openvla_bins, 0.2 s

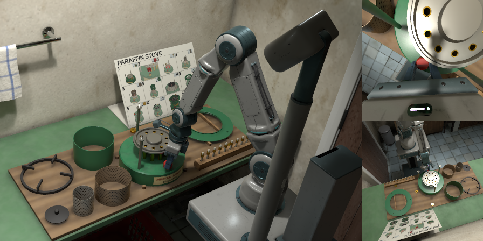R -43 156 1757, -25 76 60, 26 -54 80, 33. Base. Camera 1253, 12 -81 -58

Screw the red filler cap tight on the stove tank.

128 128 127 123 163 153 66 128 128 128
